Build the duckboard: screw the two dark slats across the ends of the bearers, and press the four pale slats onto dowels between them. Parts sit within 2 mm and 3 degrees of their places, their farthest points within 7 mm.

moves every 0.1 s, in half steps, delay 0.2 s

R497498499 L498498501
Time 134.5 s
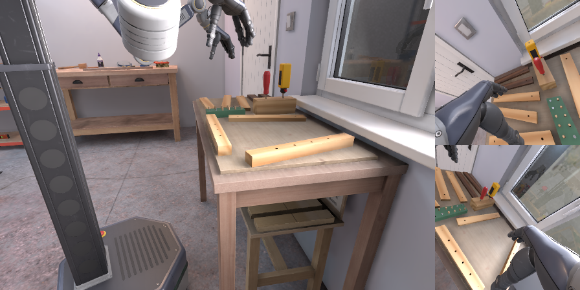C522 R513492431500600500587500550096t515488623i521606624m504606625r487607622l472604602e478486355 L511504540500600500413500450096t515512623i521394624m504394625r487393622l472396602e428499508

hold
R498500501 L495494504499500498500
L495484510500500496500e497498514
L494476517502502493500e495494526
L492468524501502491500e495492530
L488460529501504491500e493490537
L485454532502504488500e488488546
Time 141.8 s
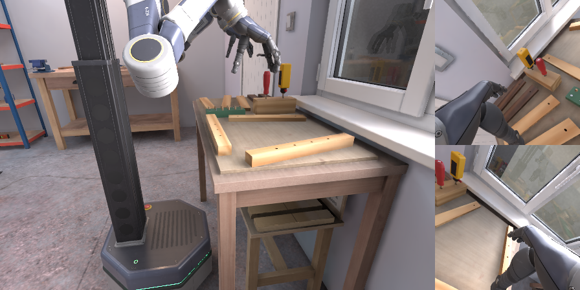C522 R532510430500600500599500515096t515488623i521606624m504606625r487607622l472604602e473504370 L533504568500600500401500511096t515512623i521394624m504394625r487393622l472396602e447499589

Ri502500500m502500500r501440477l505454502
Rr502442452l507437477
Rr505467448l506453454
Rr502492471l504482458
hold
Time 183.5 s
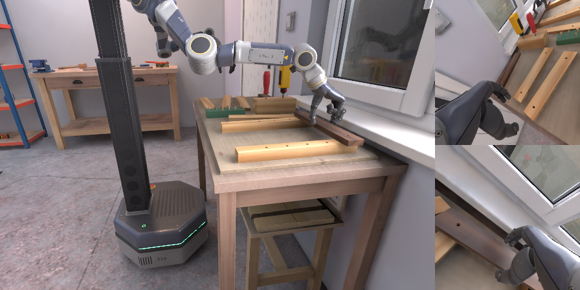C522 R596552441499600498599501517059t515509624i524584625m506584625r490540565l479539558e493500438 L517528624500600500410500544052t515487624i524420625m506420625r490460566l479461560e420494643

R498448501
R500468500
hold
R497496499
hold
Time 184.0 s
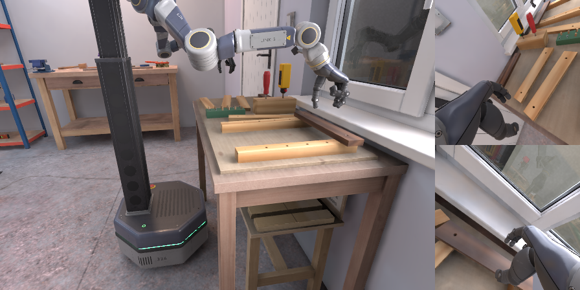C522 R596540441499600498599501516059t515509624i524584625m506584625r490540566l478539559e494497435 L517528624500600500410500544052t515487624i524420625m506420625r490460566l479461560e420494643

hold
B500496500
R498500501 B501484500
B501468500
B501456500
B501451500
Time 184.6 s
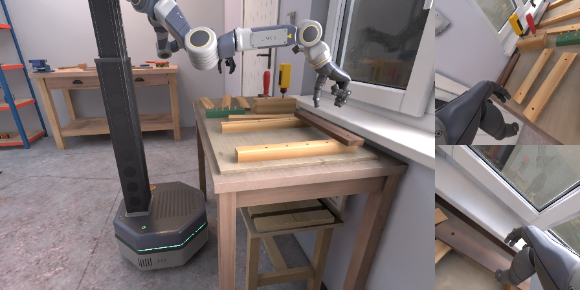C522 R597539433499600498599502517059t515509624i524584625m506584625r490540566l478539559e495497428 L518528616500600499410500544052t515487624i524420625m506420625r490460566l479461560e421494637

B502454500
B502463500
B501478500
hold
hold
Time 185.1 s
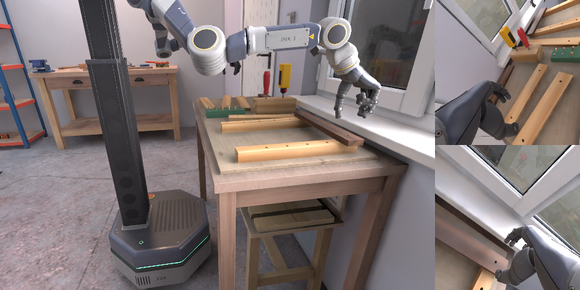C522 R602541411499600499599501516059t515509624i524584625m506584625r490540566l478539559e499497407 L523527593500600501410499544052t515487624i524420625m506420625r490460566l479461560e425494615

hold
hold
hold
hold
hold
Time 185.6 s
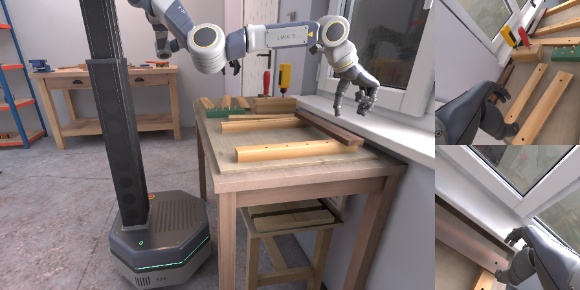C522 R601540414499600498599502516059t515509624i524584625m506584625r490540566l478539559e499497407 L522528596500600500410500544052t515487624i524420625m506420625r490460566l479461560e425494616

hold
hold
hold
R480494497500492500500 L516506498500496500500t500503500i500496500m500495500
R457490495500484500500 L539514495500490500500
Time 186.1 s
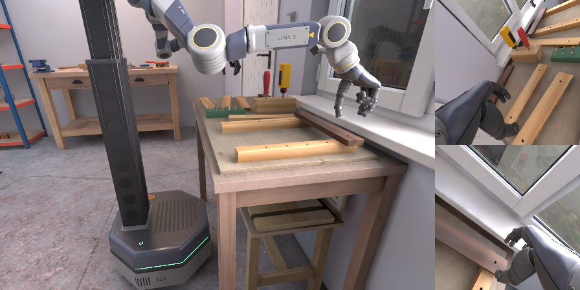C522 R601540413499600498598501517059t515509624i524584625m506584625r490540566l478539559e499497407 L523528596500600500410500544052t515487624i524420625m506420625r490460566l479461560e425494615

R435486493502476499500 L561522491500482500500
R418482494502470499500 L578528491500476500500
R412480494500466500500 L587530492502476499500e579502499
R410480495501464502500 L591532492501476497500e582500496
R410480495503466501500 L591532492501474497500e584502489
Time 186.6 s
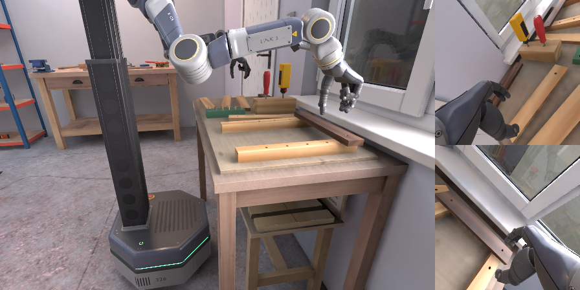C522 R583536412500600498592501539059t515509624i524584625m506584625r490540566l478539559e485504402 L540535593499600500404499528059t514490624i524416625m506416625r490460566l479461560e441495615

R409480493503466501500 L591532490501474497500e583502482
R411480492501464502500 L591532490501474497500e586498477
R412480494501464502500 L591530492500474500500e588494472
R412480494503466501500e457504489 L591532492500474500500e589492465
R418482494503468501500e461502489 L588534493501474497500e585492458
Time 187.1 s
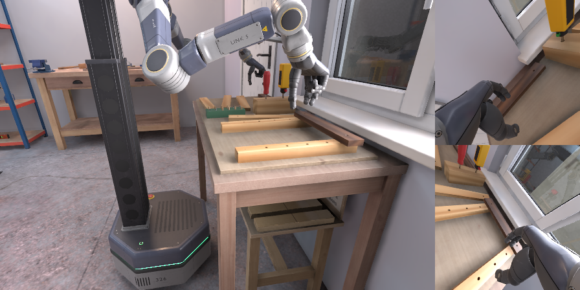C522 R556530411501600499572500570059t515509624i524584625m506584625r490540566l478539559e471508400 L569545590499600500400499502059t514490624i524416625m506415625r490460566l479461560e464495610

R436486495501476502500 L571542494501476497500e570496455
R454490499501484502500 L550550495501478497500e554502457
R476494499501490502500 L528550500501484497500
L509540501501490497500
L499520503
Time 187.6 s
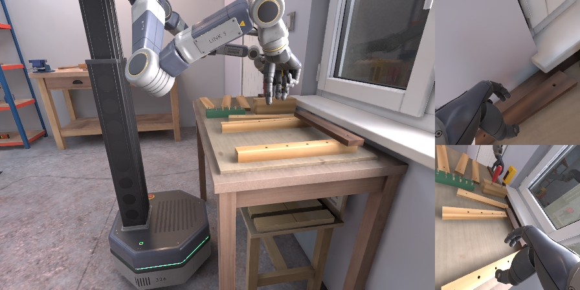C522 R544528410500600500559500581059t515509624i524584625m506584625r490540566l478539559e463509399 L584558589499600500401499483059t514490624i524416625m506415625r490460566l479461560e481494599

R496498501 L496504501
hold
hold
hold
hold
hold
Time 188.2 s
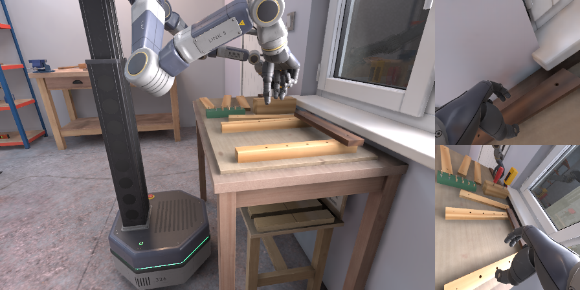C522 R544527410500600500559500581059t515509624i524584625m506584625r490540566l478539559e463509398 L584559589500600500402500482059t514490624i524416625m506415625r490460566l479461560e481495598

L496510501t501494500i500505500m500505500
L497520503
L497524503i500505500m500505500
L496522501t500496500i500505500m500505500
L498516501t500501500i500505500m500505500
L498510501i500505500m500505500
